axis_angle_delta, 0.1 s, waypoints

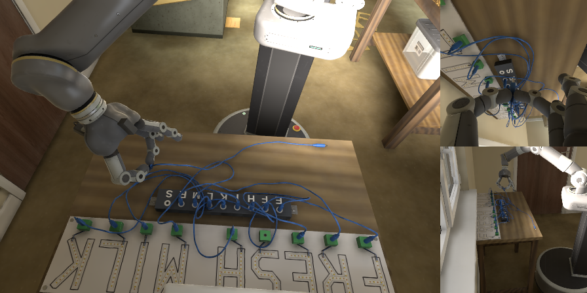R 660 -202 130, -4 42 -91, -100 -2 3, 3, tips 0 -16 159, 30 95 177, 0 10 161, -30 95 177. Base. Camera 892 53 645, -54 -19 -82, -35 94 2

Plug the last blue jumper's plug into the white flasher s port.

position: 1.6 2.4 -1.5; rotation: 0.96 -0.13 -0.24 14.6; gripper: 0.0; thumb: 0.0 2.4 -1.8; index: 0.0 0.0 -0.1; middle: 0.0 -3.5 -3.0; ring: 0.0 0.0 0.0
base: 0.0 0.0 0.0
